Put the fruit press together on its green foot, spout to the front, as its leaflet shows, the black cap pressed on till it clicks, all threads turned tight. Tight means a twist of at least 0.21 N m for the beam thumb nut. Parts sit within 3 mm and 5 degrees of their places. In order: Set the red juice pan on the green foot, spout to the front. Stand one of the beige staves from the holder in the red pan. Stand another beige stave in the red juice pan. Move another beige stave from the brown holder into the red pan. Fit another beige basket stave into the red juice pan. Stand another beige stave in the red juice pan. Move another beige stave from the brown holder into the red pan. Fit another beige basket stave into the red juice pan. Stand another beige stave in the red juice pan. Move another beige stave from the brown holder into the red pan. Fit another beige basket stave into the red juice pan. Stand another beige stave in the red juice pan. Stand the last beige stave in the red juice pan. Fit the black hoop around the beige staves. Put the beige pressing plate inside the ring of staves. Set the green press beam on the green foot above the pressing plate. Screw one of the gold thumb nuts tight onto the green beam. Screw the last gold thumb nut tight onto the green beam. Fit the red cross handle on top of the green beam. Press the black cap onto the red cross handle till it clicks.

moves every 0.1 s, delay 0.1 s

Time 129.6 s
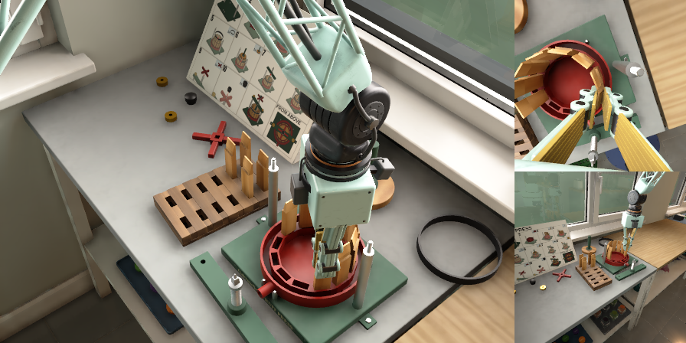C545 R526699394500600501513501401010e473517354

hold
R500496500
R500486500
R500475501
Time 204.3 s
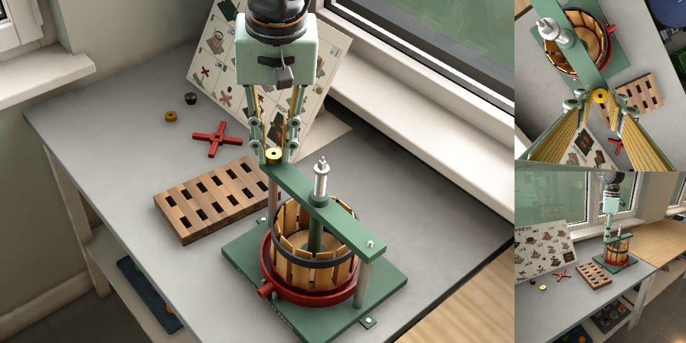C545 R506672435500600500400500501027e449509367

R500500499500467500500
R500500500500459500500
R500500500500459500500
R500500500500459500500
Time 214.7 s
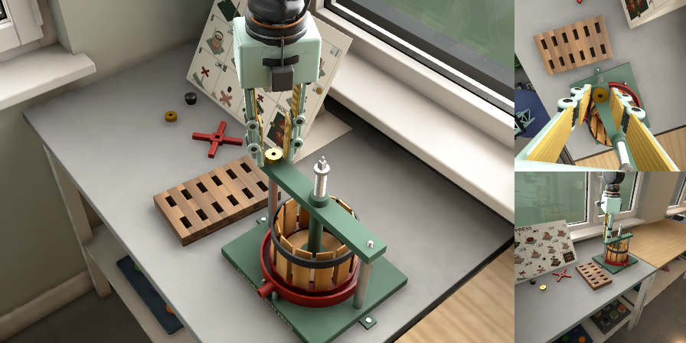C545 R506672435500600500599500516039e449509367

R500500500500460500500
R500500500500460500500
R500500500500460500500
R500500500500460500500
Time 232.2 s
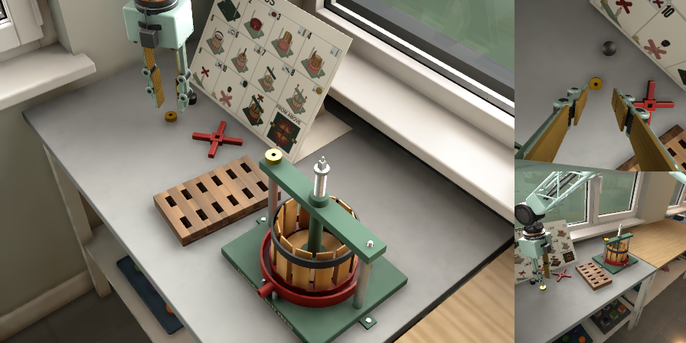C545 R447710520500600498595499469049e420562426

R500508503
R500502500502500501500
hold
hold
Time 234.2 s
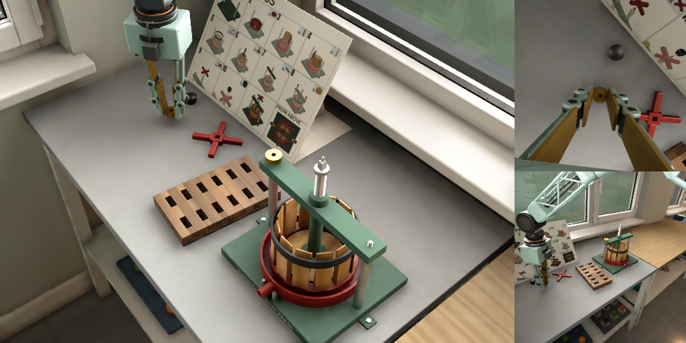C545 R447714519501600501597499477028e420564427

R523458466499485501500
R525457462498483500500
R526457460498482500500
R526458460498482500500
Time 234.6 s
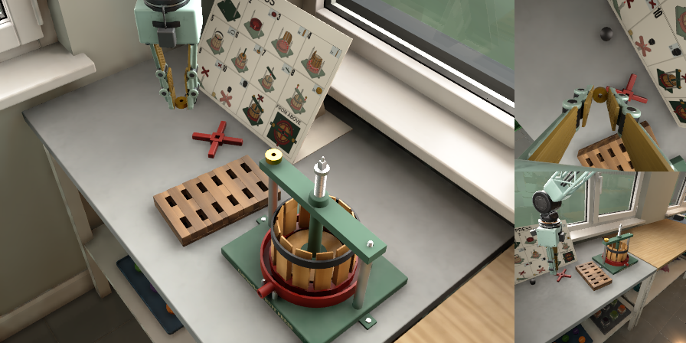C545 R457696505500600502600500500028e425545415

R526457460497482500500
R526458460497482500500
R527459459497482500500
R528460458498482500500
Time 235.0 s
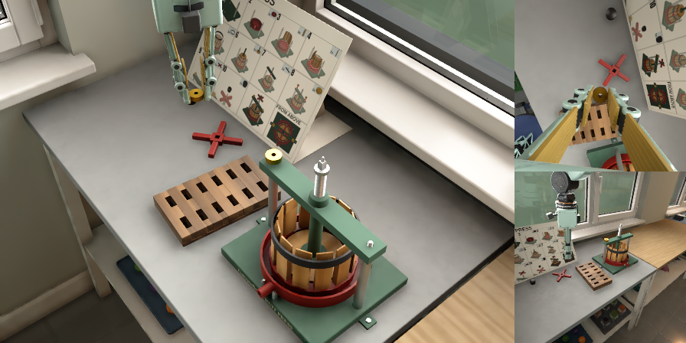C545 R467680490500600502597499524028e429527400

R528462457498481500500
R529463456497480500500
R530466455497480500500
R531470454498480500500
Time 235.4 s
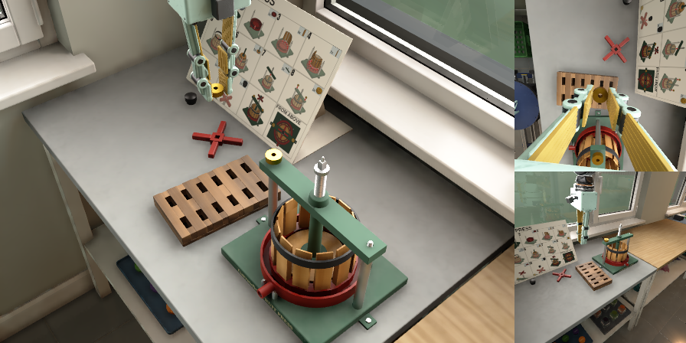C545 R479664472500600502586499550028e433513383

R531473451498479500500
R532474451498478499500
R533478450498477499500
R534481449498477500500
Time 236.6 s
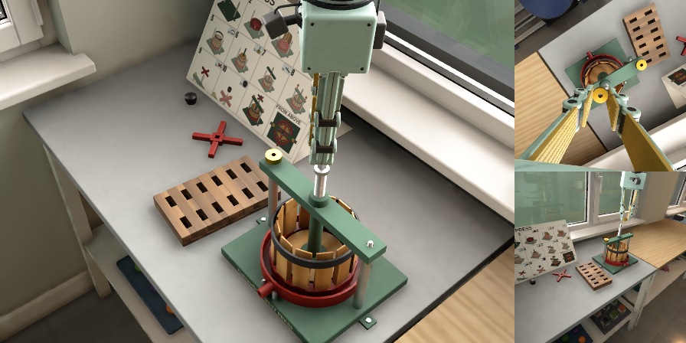C545 R524643404499600502497498600028e447494341

R529523457498481499500
R523535467498485499500
R514546481498491499500
R506549491499496498500
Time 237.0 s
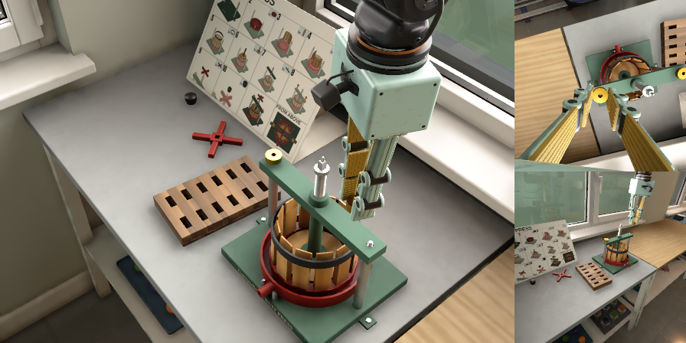C545 R535654388498600501472498596028e457497335

R502541498
R500529499
R500514500
R500505500500500500500
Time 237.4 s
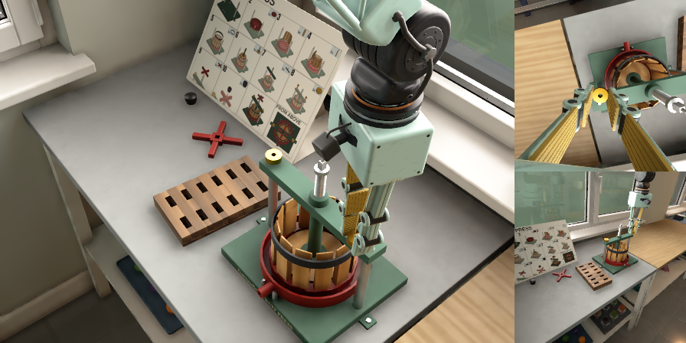C545 R536669386500600500470500595028e464503339

R499500500
hold
hold
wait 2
R500501500
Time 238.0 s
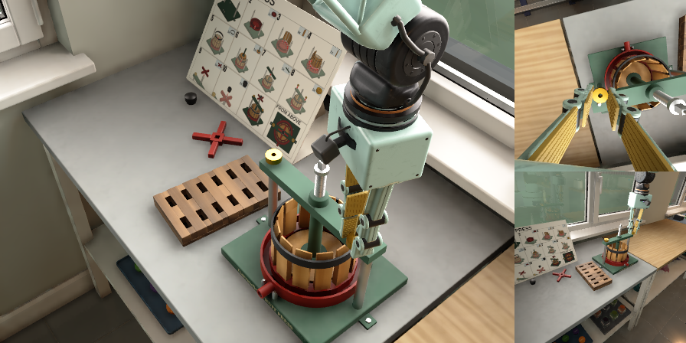C545 R536670386500600500470500595028e465504339

hold
hold
hold
R511499504
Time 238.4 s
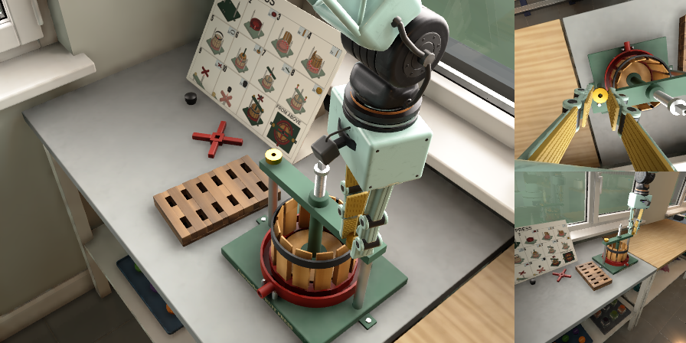C545 R536670386500600500470500595028e465504340

R519500507
R517501506499500500500
R509502503
R503502501
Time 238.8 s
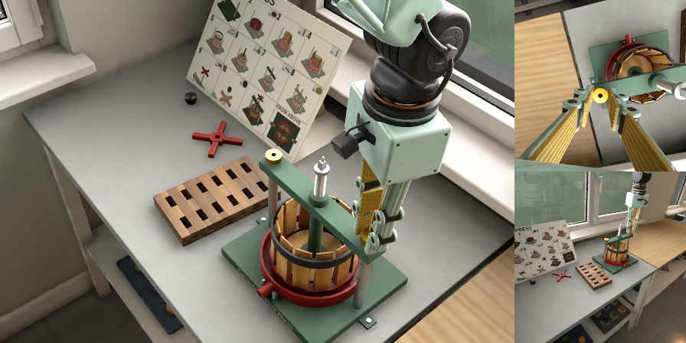C545 R542670389499600499470500595028e468507341

R501505501501503499500
R499504500500517499500
R500502500500532500500
R500502500500539500500
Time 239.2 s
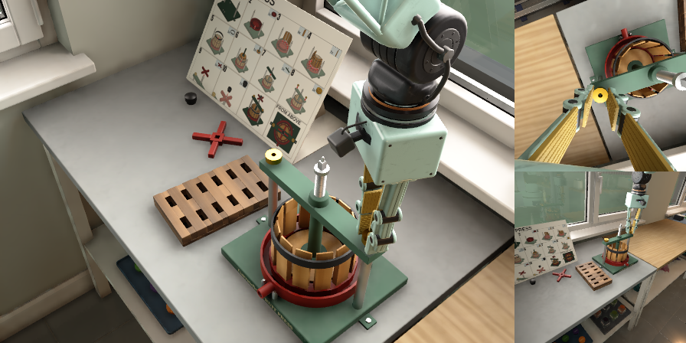C545 R542671389501600500487501599027e469507342

R500502500501540500500
R500502500500541500500
R500502500500541500500
R500502500500541500500
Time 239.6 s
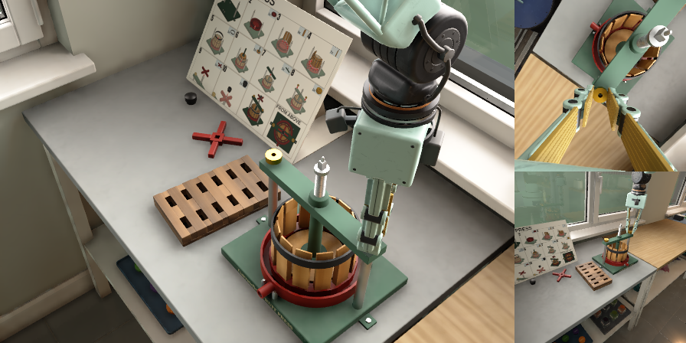C545 R542671389501600499538500592027e469507342

R500502500500541500500
R500502500500541500500
R500502500500541499500
R500501500500540500500
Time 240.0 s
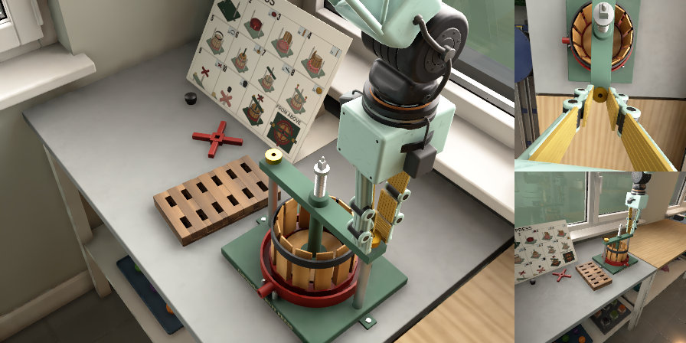C545 R542671389500600499588500547027e469508342

R500501500501540500500
R500501500501541499500
R500501500500541500500
R500500500500540500500
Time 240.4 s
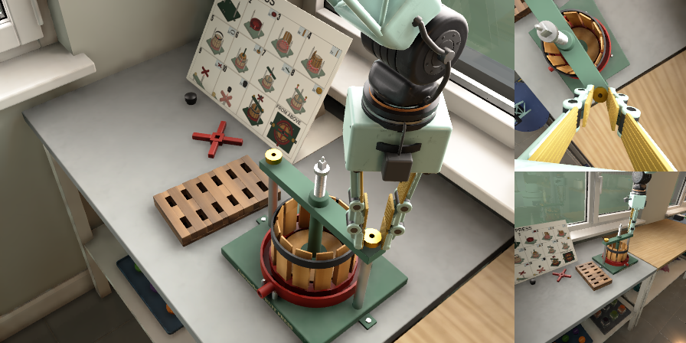C545 R542671389500600500599500488027e469507341

R500500500500540500500
R500500500500541500500
R500500500500541500500
R500499500500540500500
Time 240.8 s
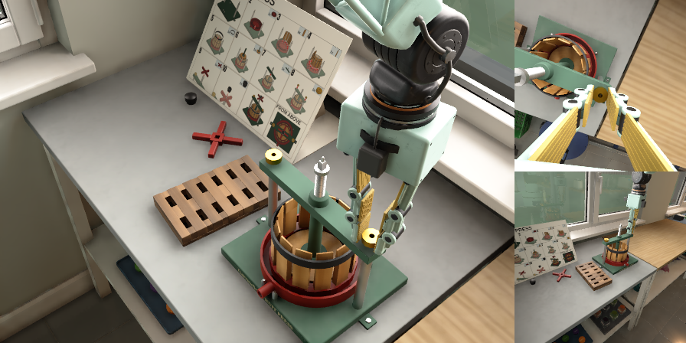C545 R542671389500600500574500433027e469507342

R500499500500540500500
R500499500500540500500
R500499500500540500500
R501499500500540500500
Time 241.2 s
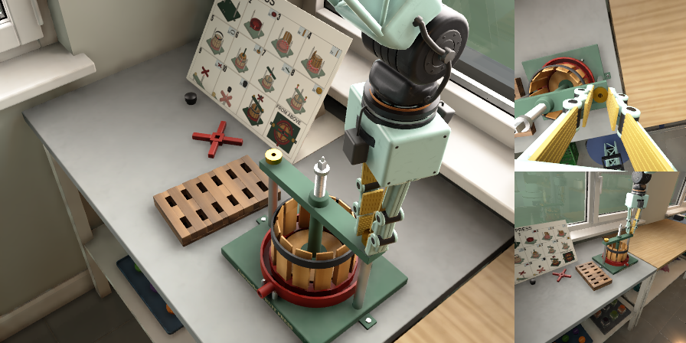C545 R542671389500600500523500403027e469507341

R501499500500541500500
R501499500500541500500
R501499500500540500500
R500499500500540500500
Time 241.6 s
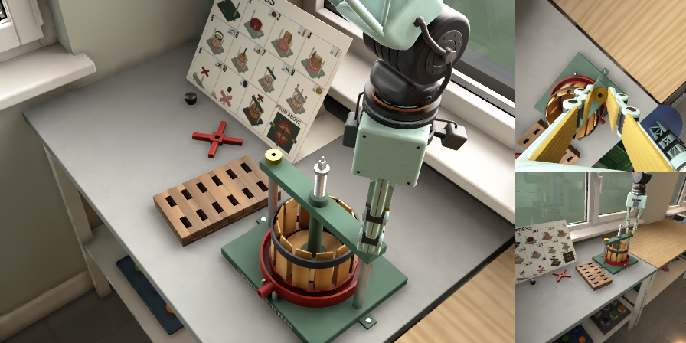C545 R542671389499600500462500407027e469507341

R500499500500540500500
R501499500500540500500
R501499500500541500500
R501499500500541500500
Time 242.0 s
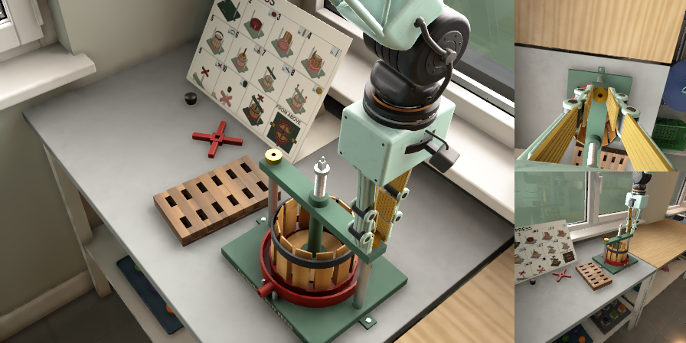C545 R542671389500600500416500445027e469507341

R500499500500540500500
R500499500500540500500
R500499499500540500500
R500499499500540500500
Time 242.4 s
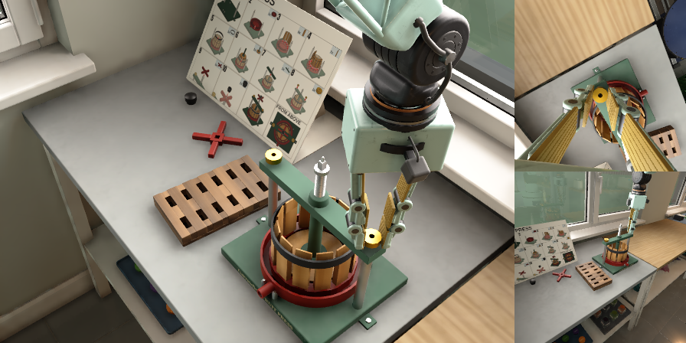C545 R542671389500600500400500504027e469507341

R500498499500540500500
R500497500500541500500
R500497500500534500500
R500497500500518500500
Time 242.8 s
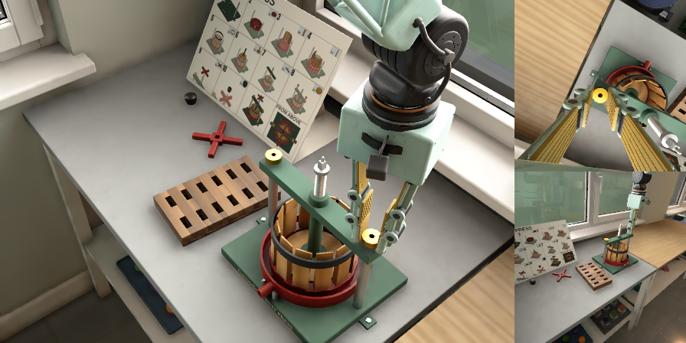C545 R542671389500600501416500554027e469507341

hold
hold
R500498499500483500511
R500499500500467500500
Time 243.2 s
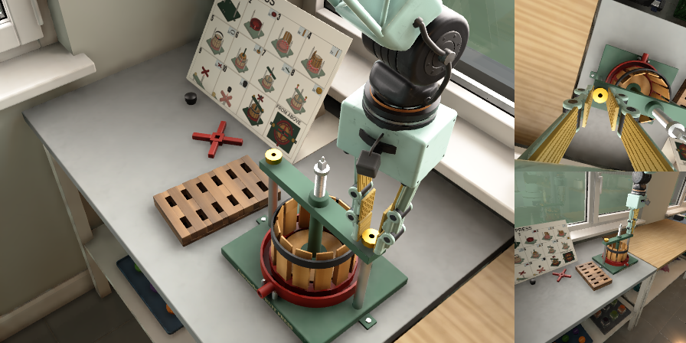C545 R542671389500600500426500567027e469507341

R500500500499460500500
R500501500499459500500
R500501500500459500500
R499500499500460500500
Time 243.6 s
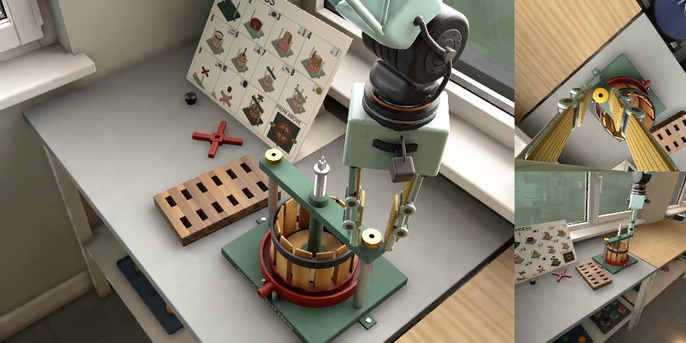C545 R543671389500600500402500518038e469507342

R499501500500460500500
R500500500500460500500
R500500500500460500500
R500500500500459500500
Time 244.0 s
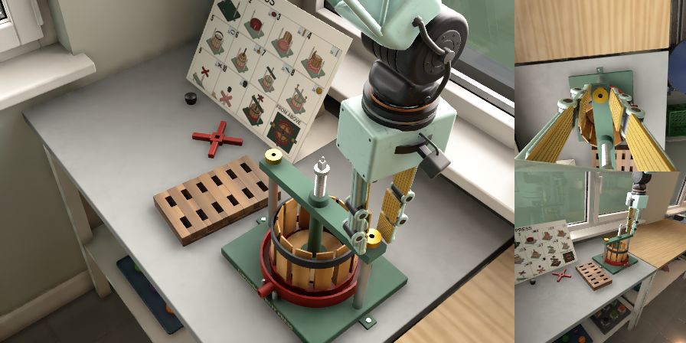C545 R542671389500600500412500452039e469507341

R500500500500459500500
R500500500500460500500
R500500500500460500500
R500500500499460500500
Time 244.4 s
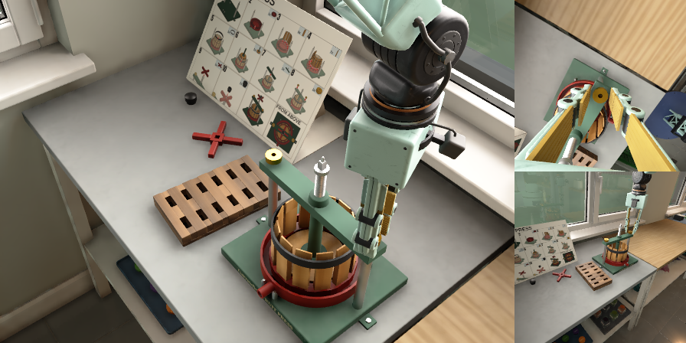C545 R542671389500600500456500410038e469507341

R500500500499460500500
R500500500500460500500
R500500500500460500500
R500500500500460500500
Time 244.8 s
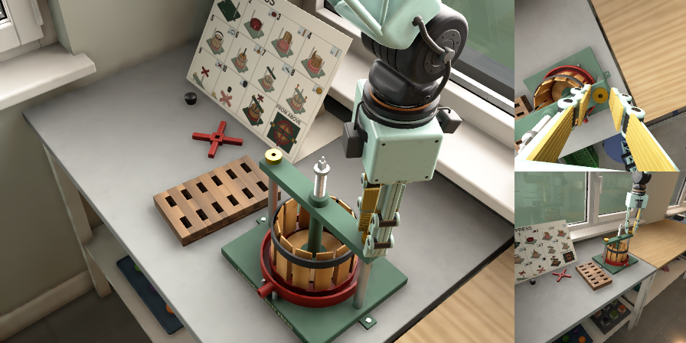C545 R542671389500600500515500401039e469507342

R500500500500459500500
R500500499500459500500
R500500500500460500500
R500500500500460500500
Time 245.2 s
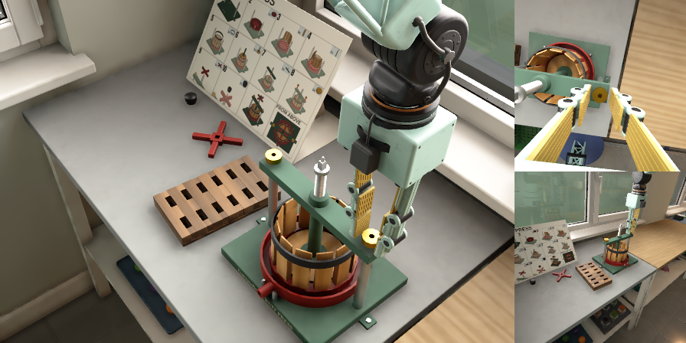C545 R542671389500600500570500428038e469507341

R500500500500460500500
R500500500500460500500
R500500500500460500500
R500500500500460500500
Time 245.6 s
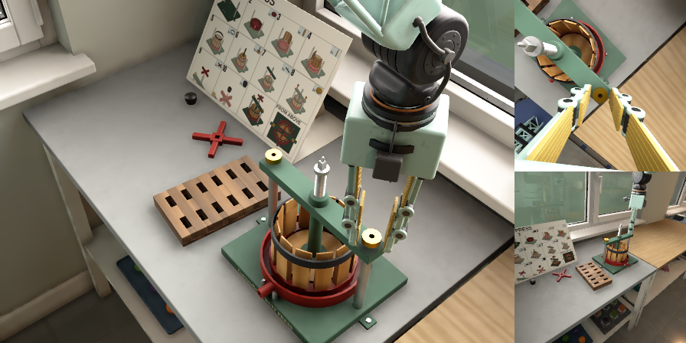C545 R542671389500600500598500481038e469507341

R500500500500459500500
R500500500500459500500
R500500500500460500500
R500500500500460500500
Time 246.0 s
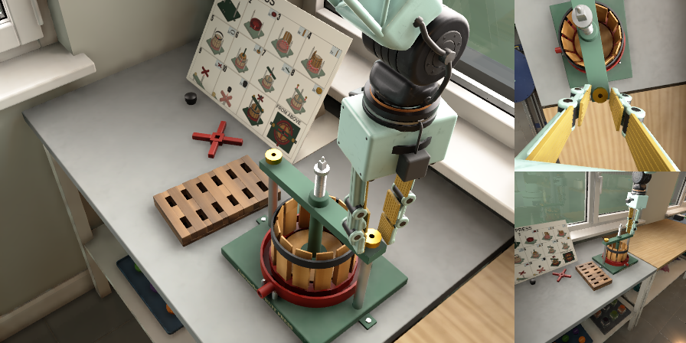C545 R542671389500600500594500534038e469507341

R500500500500460500500
R500500500500460500500
R500500500500460500500
R500500500500460500500
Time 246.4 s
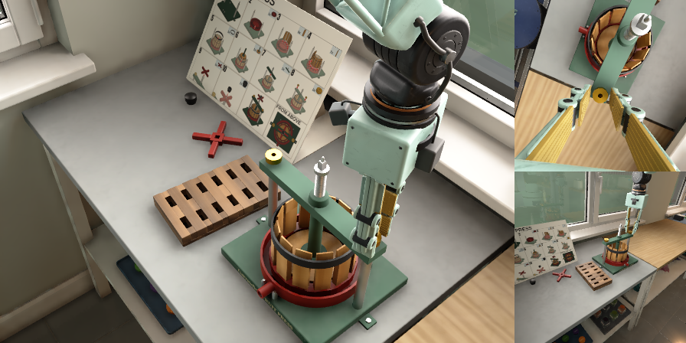C545 R542671389500600500558500582038e469507341

R500500500500459500500
R500500500500459500500
R500500500500460500500
R500500500500473500480
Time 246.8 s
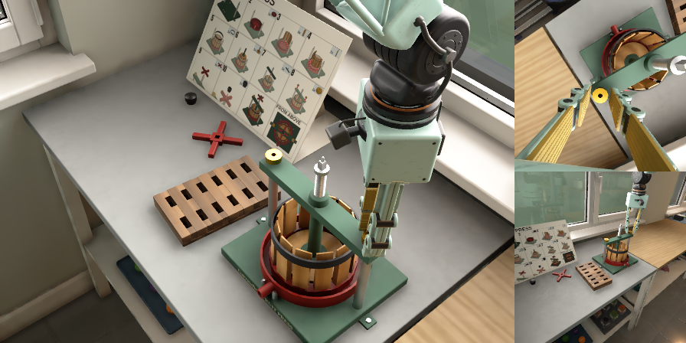C545 R542671389500600500493500600038e469507341

R500500500500504500500
R500500500500530500500
R500500500500540500500
R500500500500541500500
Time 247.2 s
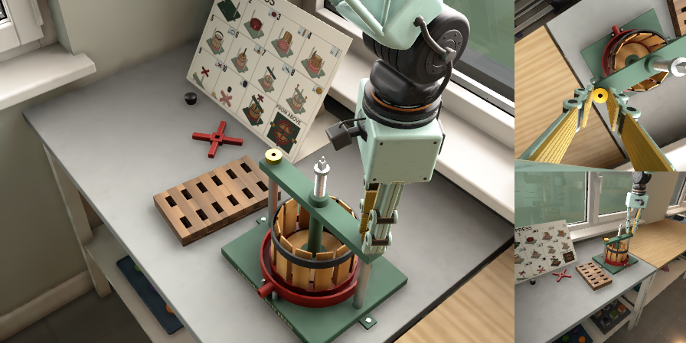C545 R542671389500600500505500600027e469507342

R500500500500541500500
R500500500500541500500
R500500500500540500500
R500500500500540500500
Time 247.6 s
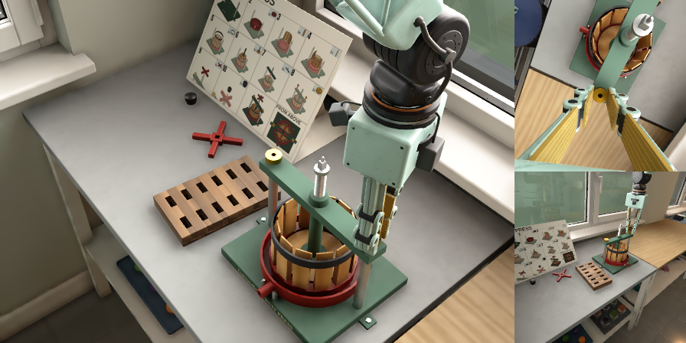C545 R542671389500600500562500578027e469507341

R500500500500540500500
R500500500500540500500
R500500500500540500500
R500500500500541500500
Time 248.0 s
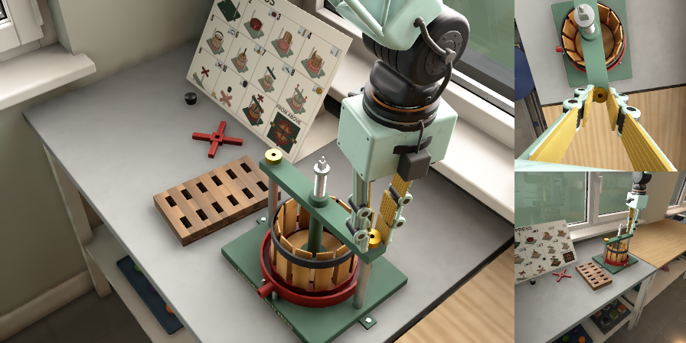C545 R542671389500600500596500529027e469507341

R500500500500541500500
R500500500500540500500
R500500500500540500500
R500500500500540500500
